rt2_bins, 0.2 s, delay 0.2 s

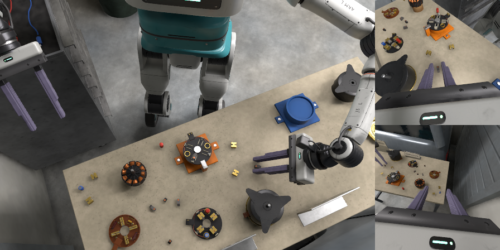R 479 -280 1113, 61 42 -67, 56 -83 0, 60. L 467 272 882, 0 -64 -76, -100 0 0, 26. Base. Camera 727 73 1788, -37 -3 -93, -11 99 1

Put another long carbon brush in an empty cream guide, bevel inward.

0 128 128 128 128 128 128 137 128 128 128 128 128 128 249 128 128 128
